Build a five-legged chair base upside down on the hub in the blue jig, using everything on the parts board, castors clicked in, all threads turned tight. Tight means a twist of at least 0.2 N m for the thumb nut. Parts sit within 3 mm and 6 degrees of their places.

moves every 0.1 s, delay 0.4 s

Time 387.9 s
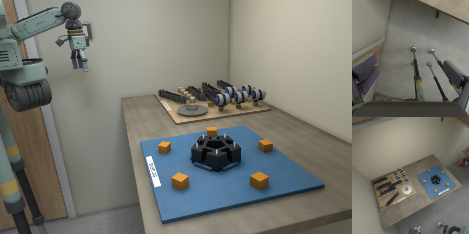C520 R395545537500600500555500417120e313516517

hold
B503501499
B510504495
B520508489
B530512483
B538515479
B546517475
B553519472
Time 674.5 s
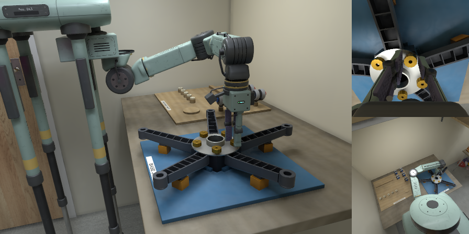C520 R541581420500600500511500401031e529523510

R500500501500552500495e503510500
R500500501500554500500
R500500501500554500500e503511499
R500500501500553500500e502508499
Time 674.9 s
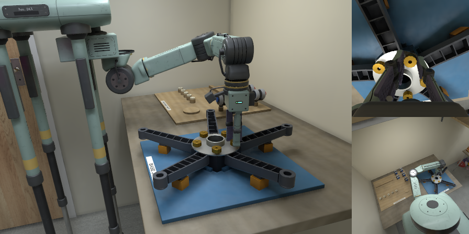C520 R541581420500600500489500401025e530525509

R500500501500553500500
R500500501500554500500e502508499
R501500501500555500500
R501500501500554500500e501506499
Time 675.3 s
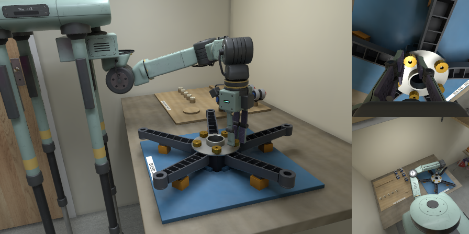C520 R541581420500600500421500438025e531530509

R501500501501553500500
R501500500501554500500
R501500500500553500500e501505499
R501500500500554500500
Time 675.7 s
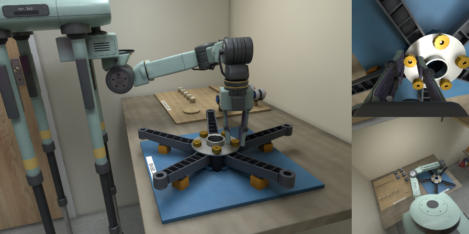C520 R541581420500600499401500516025e532534509

R501500500500553500500
R501500500500554500500e501506499
R501500500499554500500e499491502
R501500500499553500500e498487504
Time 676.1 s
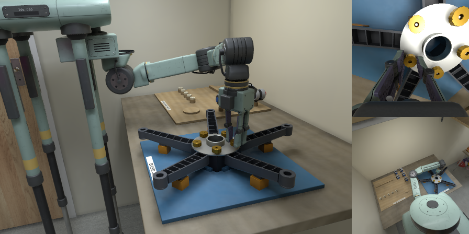C520 R541581420500600500443500583025e532537508

R501500500500553500500
R501500500500549500500
R500500500500532500500e500502501
hold
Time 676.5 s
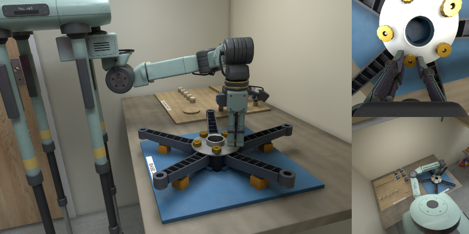C520 R541581420499600500522500598025e533537508

hold
hold
R500500500500489500510
R500500500500475500506
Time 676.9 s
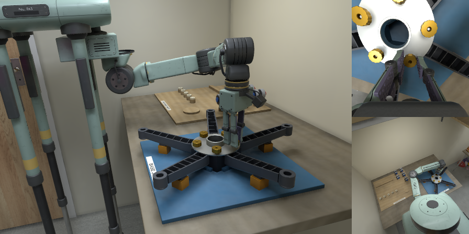C520 R541581420500600500577500563025e533537508

R500500500500463500500
R500500500500454499500e499493502
R500500500500449499500
R500500500500447500500e499493501
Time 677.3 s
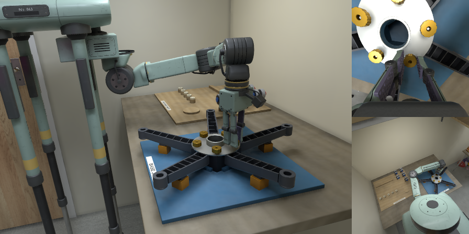C520 R541581420500600500574500567027e533537508

R500500499499449501500e498491502
R500499500500448500500
R500500500500448500500
R500500500500449500500e498490502
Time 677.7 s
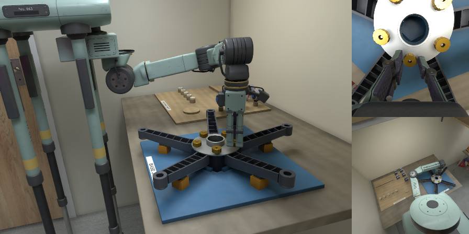C520 R541581420500600500517500599031e532535509

R500500500500448500500
R500499500500448500500
R500500500500447500500e498492500
R500500500500447500500e497488500
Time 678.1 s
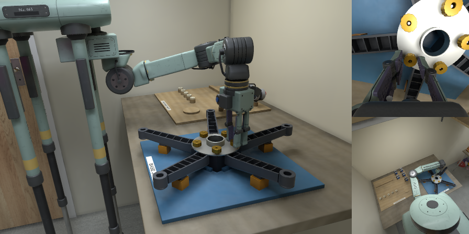C520 R541581420500600500442500582031e532532509

R500500500500448500500
R500500500500448500500e496488501
R500500500500449500500
R500500500500449500500e496488500
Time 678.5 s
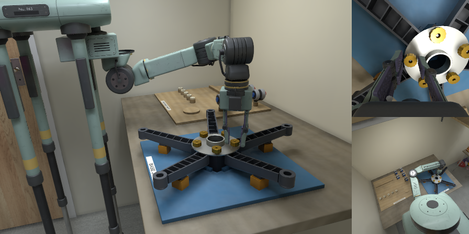C520 R541581420500600500401500516031e531528510

R500500500500448500500e499496501
R500500500500448500500
R500500500500448500500
R500500500500452500500e500500501
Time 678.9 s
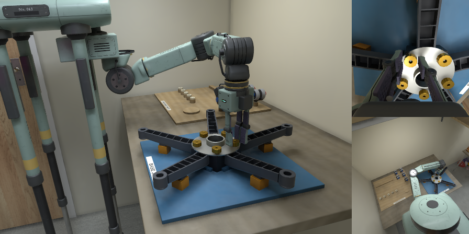C520 R541581420500600500419500441031e529523510

R500500500500470500500
hold
hold
hold
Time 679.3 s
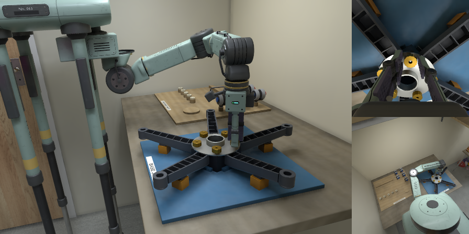C520 R541581420500600500485500401031e528521509

R500499500500504500484
R500500500500511500500
R500500500500528500500
R500500500500545500500
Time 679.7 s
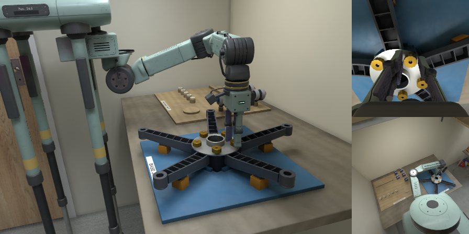C520 R541581420500600500511500401031e529521509

R500500501500553500500e503511501
R500500501500554500500
R500500501500554500500e503511500
R500500501500554500500e502508500
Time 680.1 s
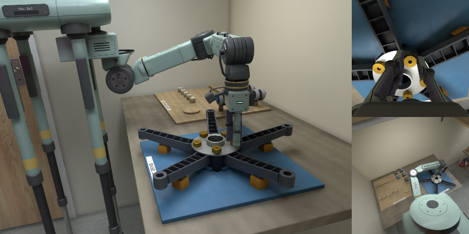C520 R541581420500600500490500400026e529523509

R500500501500555500500
R501500501500554500500e502508500
R501500501500555500500
R501500500500554500500
